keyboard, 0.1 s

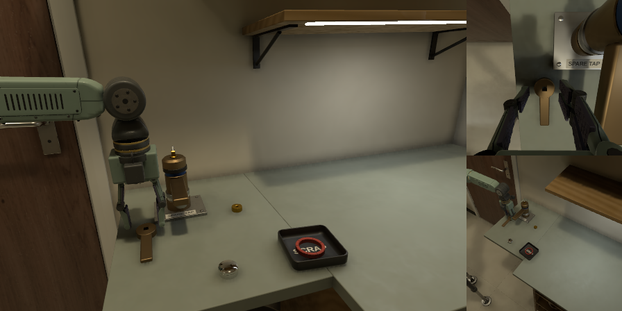R -197 295 521, -2 100 7, 96 0 27, 54. Camera 339, -1 31 95, 100 4 0

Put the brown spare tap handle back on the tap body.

> f6 s1
